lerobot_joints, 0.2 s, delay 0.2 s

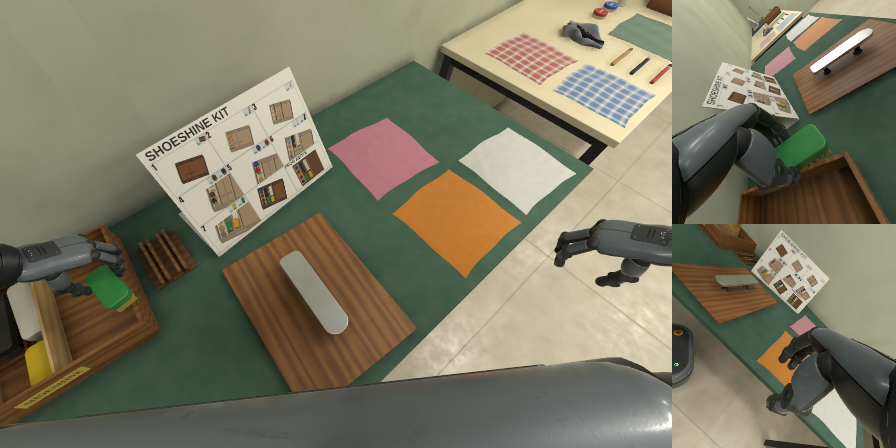R joints -37 39 38 126 85 -84 -54, 303 -463 225, 1 0 -100, 71 71 0, 51, tips 17 12 124, 27 80 125, 6 80 125, -13 40 66. L joints -23 111 -14 116 145 -21 -73, 389 411 179, 2 3 -100, -66 75 1, 40, tips 17 -17 124, 26 -74 125, 6 -73 125, -14 -43 56. Torso joints 804. Base. Head -6 58. Camera 118 -6 744, 52 -5 -85, -10 -100 0
{"right_j1.pos": -36.5, "right_j2.pos": 38.5, "right_j3.pos": 38.5, "right_j4.pos": 125.5, "right_j5.pos": 85.1, "right_j6.pos": -83.7, "right_j7.pos": -53.8, "right_grip.pos": 54, "right_thumb_x.pos": 16.9, "right_thumb_y.pos": 12.4, "right_thumb_z.pos": 123.7, "right_index_x.pos": 26.6, "right_index_y.pos": 80.4, "right_index_z.pos": 125.0, "right_middle_x.pos": 5.6, "right_middle_y.pos": 80.1, "right_middle_z.pos": 124.8, "right_ring_x.pos": -13.1, "right_ring_y.pos": 40.2, "right_ring_z.pos": 66.4, "left_j1.pos": -22.9, "left_j2.pos": 111.3, "left_j3.pos": -14.3, "left_j4.pos": 116.0, "left_j5.pos": 144.6, "left_j6.pos": -21.5, "left_j7.pos": -72.9, "left_grip.pos": 42, "left_thumb_x.pos": 17.3, "left_thumb_y.pos": -16.6, "left_thumb_z.pos": 123.7, "left_index_x.pos": 26.0, "left_index_y.pos": -73.7, "left_index_z.pos": 124.9, "left_middle_x.pos": 5.6, "left_middle_y.pos": -73.4, "left_middle_z.pos": 124.7, "left_ring_x.pos": -13.6, "left_ring_y.pos": -43.2, "left_ring_z.pos": 56.2, "t1.pos": 803.8, "forward.pos": 0.0, "left.pos": 0.0, "turn_left.pos": 0.0, "pan.pos": -5.7, "tilt.pos": 58.3}

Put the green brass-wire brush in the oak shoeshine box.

{"right_j1.pos": -36.6, "right_j2.pos": 38.6, "right_j3.pos": 38.7, "right_j4.pos": 125.7, "right_j5.pos": 85.3, "right_j6.pos": -83.9, "right_j7.pos": -53.7, "right_grip.pos": 53, "right_thumb_x.pos": 16.8, "right_thumb_y.pos": 12.2, "right_thumb_z.pos": 123.7, "right_index_x.pos": 26.3, "right_index_y.pos": 80.2, "right_index_z.pos": 125.0, "right_middle_x.pos": 5.6, "right_middle_y.pos": 80.0, "right_middle_z.pos": 124.8, "right_ring_x.pos": -13.2, "right_ring_y.pos": 40.2, "right_ring_z.pos": 66.5, "left_j1.pos": 3.8, "left_j2.pos": 117.0, "left_j3.pos": -47.5, "left_j4.pos": 111.5, "left_j5.pos": 164.5, "left_j6.pos": -25.5, "left_j7.pos": -99.9, "left_grip.pos": 27, "left_thumb_x.pos": 18.7, "left_thumb_y.pos": -39.1, "left_thumb_z.pos": 119.5, "left_index_x.pos": 25.0, "left_index_y.pos": -61.6, "left_index_z.pos": 122.9, "left_middle_x.pos": 5.6, "left_middle_y.pos": -62.6, "left_middle_z.pos": 121.7, "left_ring_x.pos": -13.5, "left_ring_y.pos": -43.2, "left_ring_z.pos": 56.1, "t1.pos": 802.6, "forward.pos": 0.0, "left.pos": 0.0, "turn_left.pos": 0.0, "pan.pos": -5.5, "tilt.pos": 58.3}
